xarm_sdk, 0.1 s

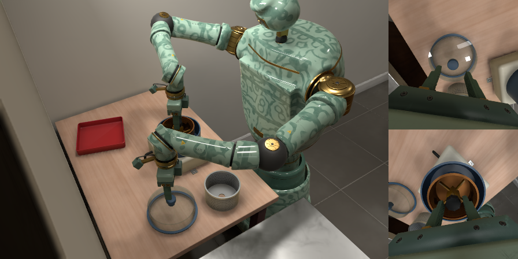R 456 -126 935, -1 0 -100, -61 -79 0, 44. L 620 105 892, 0 -1 -100, -56 -83 1, 56. Base. Camera 877 724 1695, -38 -66 -65, -85 52 -3
right.set_servo_cartesian([456.4, -126.3, 935.3, 179.9, 0.3, -37.5])
right.set_gripper_position(338)
left.set_servo_cartesian([619.5, 104.6, 891.8, 179.6, -0.4, -34.3])
left.set_gripper_position(429)
base.move(0.0, 0.0, 0.0)

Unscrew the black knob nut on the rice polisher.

right.set_servo_cartesian([457.1, -126.5, 934.8, 179.9, 0.4, -66.1])
left.set_servo_cartesian([619.8, 104.8, 892.2, 179.6, -0.4, -34.3])
